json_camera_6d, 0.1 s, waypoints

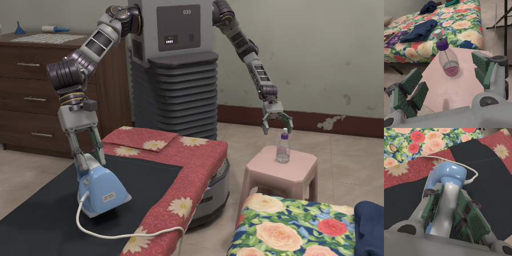R -251 84 915, 31 95 -9, -85 23 -48, 31. L 380 7 1617, 7 77 -64, -100 5 -6, 95. Camera 781, -2 -92 -39
{"right": {"position": [-0.251, 0.084, 0.915], "rotation": [0.432, -0.227, -0.873, -0.846, 0.233, -0.480], "gripper": 0.031}, "left": {"position": [0.380, 0.007, 1.617], "rotation": [0.015, -0.639, -0.769, -0.997, 0.046, -0.057], "gripper": 0.095}}

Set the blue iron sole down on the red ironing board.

{"right": {"position": [-0.241, 0.106, 0.910], "rotation": [0.431, -0.231, -0.872, -0.848, 0.228, -0.479], "gripper": 0.000}, "left": {"position": [0.381, 0.007, 1.617], "rotation": [0.022, -0.639, -0.769, -0.997, 0.039, -0.061], "gripper": 0.095}}
